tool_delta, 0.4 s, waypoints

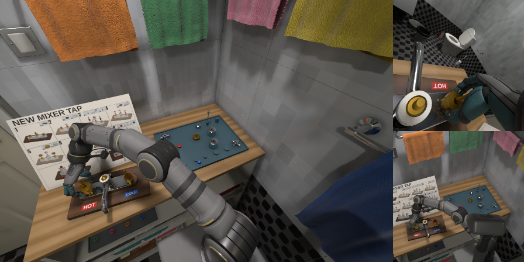R -414 553 274, 0 100 1, -46 0 -89, 41, tips 13 12 105, 20 66 106, 6 65 106. Base. Camera 624, 0 69 72, 100 0 0

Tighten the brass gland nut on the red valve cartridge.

R501499501500501498492t500505500i500494500m500494500 B500500500
